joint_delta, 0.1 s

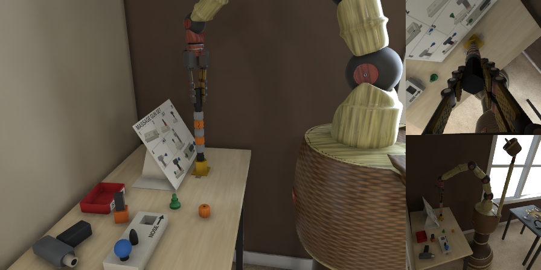R joints 33 20 22 85 0 53 -166, 550 -330 1096, 0 0 -100, -73 -68 0, 28. Torso joints 310. Base. Camera 340 821 1370, 16 -92 -35, -99 -15 -4

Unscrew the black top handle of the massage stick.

R500502499498500503482515 B500500500
